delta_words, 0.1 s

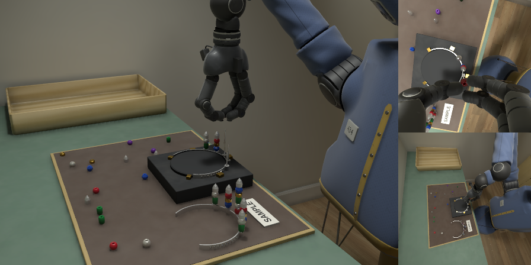R 61 338 932, 0 100 1, 82 0 57, 1, tips 0 -14 158, 15 13 160, -15 7 158. Base. Camera 1262, 0 37 93, 100 0 0

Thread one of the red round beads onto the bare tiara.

R right 9 down 4 near 16 tipnear 1 ccw 1 close 1t500503498i500496498m500501500 B500500500
